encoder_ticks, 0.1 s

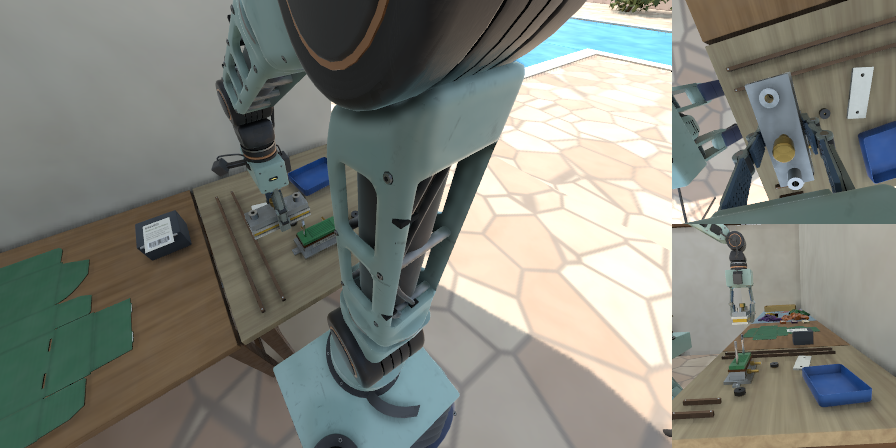R joints 2 1 4 120 0 58 -87, 388 12 194, 0 0 -100, 100 -1 0, 57. Torso joints 295. Camera -15 94 626, 54 -34 -77, -54 -84 0
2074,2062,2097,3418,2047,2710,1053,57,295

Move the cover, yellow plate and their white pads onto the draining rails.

2040,2070,2127,3410,2049,2714,1116,52,295
